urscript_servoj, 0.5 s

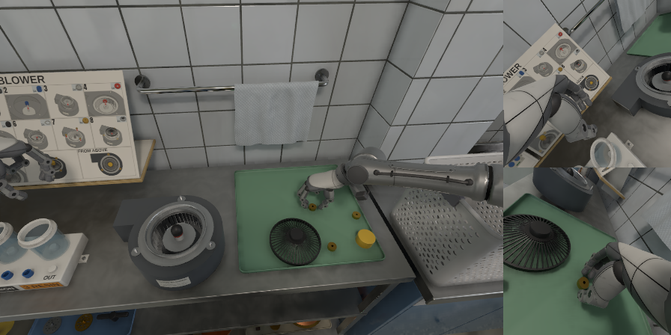R joints 53 65 -74 103 91 -35 -27, 605 -258 30, -1 0 -100, 39 92 0, 32, tips 15 27 134, 26 75 135, 7 75 135, -11 44 71. L joints 34 107 -42 129 82 -38 26, 530 436 278, 0 0 -100, -94 34 0, 40, tips 14 -22 134, 25 -79 135, 7 -79 135, -11 -43 71. Torso joints 750. Base. Camera 137 -7 663, 72 -7 -69, -9 -100 0
servoj([0.9192, 1.1361, -1.2999, 1.7988, 1.5936, -0.6063, -0.4753]) # right
rq_move(176) # right
set_thumb([0.015, 0.027, 0.134]) # right
set_index([0.026, 0.075, 0.135]) # right
set_middle([0.007, 0.075, 0.135]) # right
set_ring([-0.011, 0.044, 0.071]) # right
servoj([0.5871, 1.8625, -0.7317, 2.2498, 1.4282, -0.6677, 0.4617]) # left
rq_move(156) # left
set_thumb([0.014, -0.022, 0.134]) # left
set_index([0.025, -0.079, 0.135]) # left
set_middle([0.007, -0.079, 0.135]) # left
set_ring([-0.011, -0.043, 0.071]) # left
set_torso([0.750])
set_base([0.000, 0.000, 0.0000])

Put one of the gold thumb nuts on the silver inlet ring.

servoj([0.9113, 1.1304, -1.3019, 1.7927, 1.5859, -0.5991, -0.4781]) # right
rq_move(184) # right
set_thumb([0.015, 0.029, 0.134]) # right
set_index([0.026, 0.072, 0.135]) # right
set_middle([0.007, 0.073, 0.135]) # right
set_ring([-0.011, 0.044, 0.072]) # right
rq_move(155) # left
set_ring([-0.011, -0.044, 0.071]) # left
set_base([0.000, 0.000, 0.0002])
